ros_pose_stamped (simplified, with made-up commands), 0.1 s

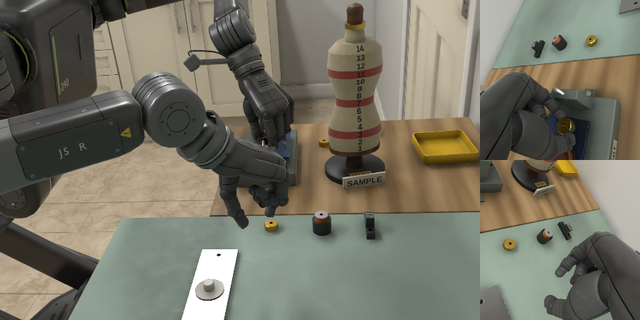R 479 -329 103, 0 1 -100, 83 56 0, 15, tips 15 26 124, 15 68 126, 7 43 74, -10 40 66, -21 39 60. L 473 -48 60, 0 0 -100, -62 78 0, 9, tips 15 -29 125, 15 -64 126, 6 -44 74, -10 -40 66, -21 -39 59. Base. Camera 560 -923 518, -14 87 -48, 99 10 -10
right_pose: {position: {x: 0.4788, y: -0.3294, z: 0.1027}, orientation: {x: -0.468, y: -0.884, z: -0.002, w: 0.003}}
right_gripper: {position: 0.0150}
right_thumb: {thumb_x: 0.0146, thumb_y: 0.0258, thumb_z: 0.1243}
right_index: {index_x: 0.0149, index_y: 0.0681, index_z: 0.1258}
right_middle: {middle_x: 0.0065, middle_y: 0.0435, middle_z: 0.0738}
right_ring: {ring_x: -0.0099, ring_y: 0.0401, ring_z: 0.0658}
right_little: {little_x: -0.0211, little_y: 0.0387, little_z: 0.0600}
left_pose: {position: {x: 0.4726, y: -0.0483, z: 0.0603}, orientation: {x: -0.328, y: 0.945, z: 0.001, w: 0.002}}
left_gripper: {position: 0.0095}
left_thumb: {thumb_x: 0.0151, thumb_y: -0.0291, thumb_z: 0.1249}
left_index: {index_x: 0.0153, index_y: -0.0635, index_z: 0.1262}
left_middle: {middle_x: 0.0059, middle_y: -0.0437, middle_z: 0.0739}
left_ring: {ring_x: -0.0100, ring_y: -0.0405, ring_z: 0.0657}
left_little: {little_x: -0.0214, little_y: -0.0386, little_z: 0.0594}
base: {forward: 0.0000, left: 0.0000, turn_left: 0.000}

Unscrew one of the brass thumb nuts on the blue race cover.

right_pose: {position: {x: 0.4787, y: -0.3294, z: 0.1028}, orientation: {x: -0.468, y: -0.884, z: -0.001, w: 0.003}}
right_gripper: {position: 0.0152}
right_thumb: {thumb_x: 0.0147, thumb_y: 0.0256, thumb_z: 0.1243}
right_index: {index_x: 0.0148, index_y: 0.0678, index_z: 0.1258}
right_middle: {middle_x: 0.0065, middle_y: 0.0436, middle_z: 0.0740}
right_ring: {ring_x: -0.0099, ring_y: 0.0401, ring_z: 0.0654}
right_little: {little_x: -0.0208, little_y: 0.0387, little_z: 0.0600}
left_pose: {position: {x: 0.4731, y: -0.0485, z: 0.0591}, orientation: {x: -0.414, y: 0.910, z: 0.002, w: 0.001}}
left_gripper: {position: 0.0000}
left_thumb: {thumb_x: 0.0162, thumb_y: -0.0396, thumb_z: 0.1219}
left_index: {index_x: 0.0168, index_y: -0.0541, index_z: 0.1231}
left_middle: {middle_x: 0.0059, middle_y: -0.0437, middle_z: 0.0719}
left_ring: {ring_x: -0.0100, ring_y: -0.0405, ring_z: 0.0637}
left_little: {little_x: -0.0209, little_y: -0.0391, little_z: 0.0579}
base: {forward: 0.0001, left: 0.0001, turn_left: 0.000}
